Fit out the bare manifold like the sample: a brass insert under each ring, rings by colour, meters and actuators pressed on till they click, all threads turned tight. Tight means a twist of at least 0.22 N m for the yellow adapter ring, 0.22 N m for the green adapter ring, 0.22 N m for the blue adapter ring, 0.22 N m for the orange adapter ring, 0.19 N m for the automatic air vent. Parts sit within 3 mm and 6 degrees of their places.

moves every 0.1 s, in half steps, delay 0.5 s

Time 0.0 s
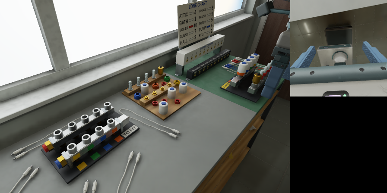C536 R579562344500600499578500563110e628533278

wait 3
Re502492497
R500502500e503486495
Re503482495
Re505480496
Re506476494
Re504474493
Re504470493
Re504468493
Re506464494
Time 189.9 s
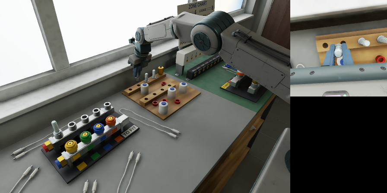C536 R490620467480596521574500567014e549540384

R429468396500484500500
R429472396500484500500
R428478395497484500500
R428484395497486500500
R428490395500486500500
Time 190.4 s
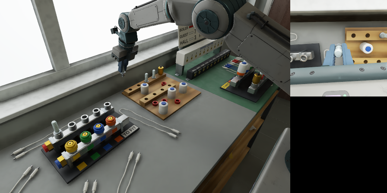C536 R474602443479596519566500575014e544524368

R429496393502486501500
R429504393500486500500
R430516399500488500500
R435530405500490500500
R450538428499492502500
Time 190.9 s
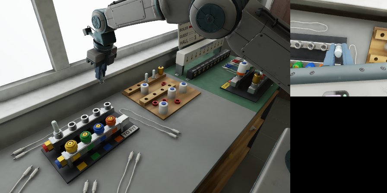C536 R453595412476596515554500584014e537521352

R471540456499494502500
R488532483
R497516495
hold
hold
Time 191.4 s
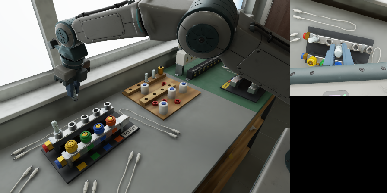C536 R435599385475596513544500590014e529529341

hold
hold
R500524500e492510494
R499550502
R497564500
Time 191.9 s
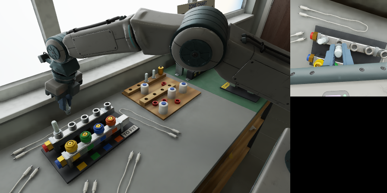C536 R432605381474596512542500591014e528532341

R499560502
R502548501
R500536500
R500530500
R499532502
R499528502
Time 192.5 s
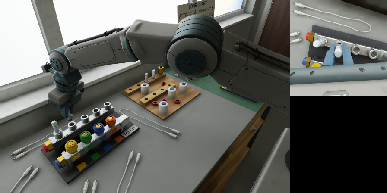C536 R432616381474596512542500591014e525537340

R496536502
R496538502
hold
hold
R499520502
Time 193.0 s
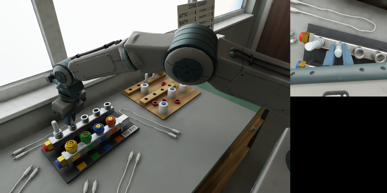C536 R432623381474596512542500591014e524540340

R500506500
R500500500
R500496500
hold
hold
R499494502500500500512
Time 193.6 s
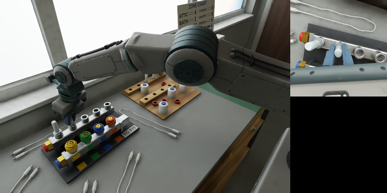C536 R432623381474596512542500591014e524539340

hold
R502498501
hold
R501488498
R501466498
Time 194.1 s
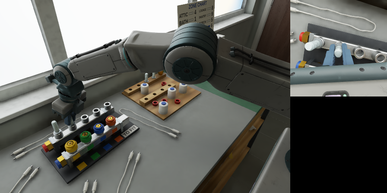C536 R432622381473596513542500591026e525539340

R502442501
R505422507
R519420525
R541434555498504499500
R561454584498510499500
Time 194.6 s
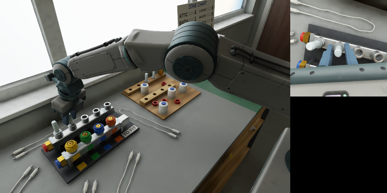C536 R432619381474596512542500591026e525537340

R573470601500512500500
R578482605500514500503
R578492608501516498500
R577498609501518498500e525488540
R577502609500518500500e525494543
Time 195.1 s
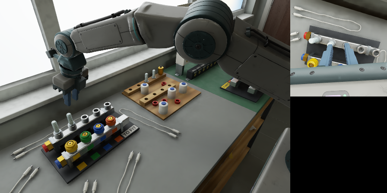C536 R440601392474596513545500589026e531526345

R579506610500520500500
R580510609500520500500
R578514608500520500500
R578516608500520500500
R578522608500520500500
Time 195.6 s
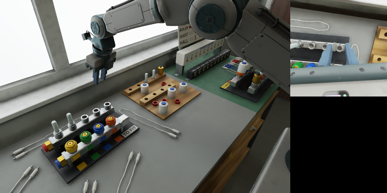C536 R460599421477596517558500582029e540520356

R577526606500518500500
R575532605501518498500
R575538605501516498500
R570548599500514500500
R565558589502514501500
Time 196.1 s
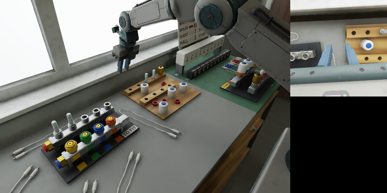C536 R481603450480596520572500569029e547524371

R549562567502512501500
R527556539
R512538517500504500500
R503516505
hold
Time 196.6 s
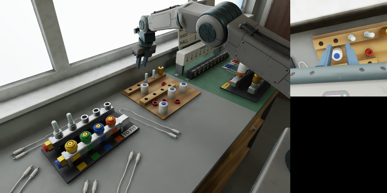C536 R501615476484596523581500558029e554540388

hold
hold
R498520499
R498540499
R499552502
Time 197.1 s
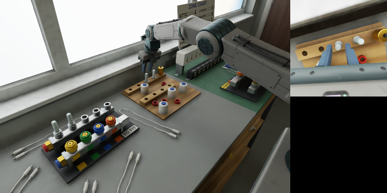C536 R504623482484596524583500555029e556548393

R499550502
R500542500
R500528500
R500514500
hold
hold
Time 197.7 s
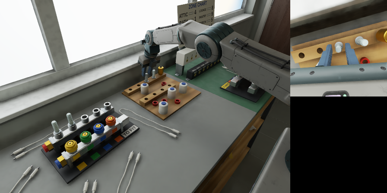C536 R504631482485596524583500555029e556554394

hold
R500500500500500500470
hold
hold
hold
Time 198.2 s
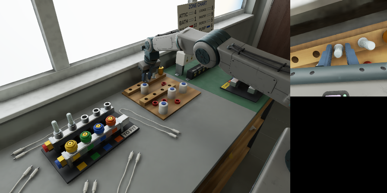C536 R504637482485596524583500555029e556557394

R501488498
R501468498
R495440493502498501500
R486414479500496500500
R471400456500494500500e481418460
R455406434500490500500
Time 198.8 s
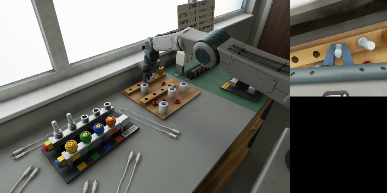C536 R504637482485596524583500555015e556557394

R445420418500488500500
R438432410498486499500
R433444404498484499500
R430454399500484500500
R428462397500484500500
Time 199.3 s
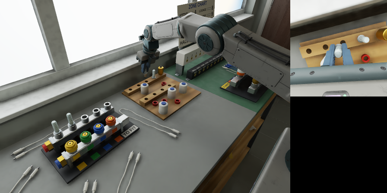C536 R500617475483596524581500558015e552538386

R429468396500482500500
R429474396498482499500
R428478395498482499500
R425484395500482500500
R426490393500482500500
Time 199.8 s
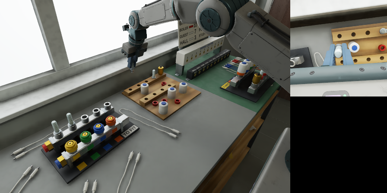C536 R484602453480596521574500568015e548524372

R426496393500484500500
R426504393500486500500e468512447
R428516397499486502500e466520450
R433530404499488502500e467526458
R450538428500492500500
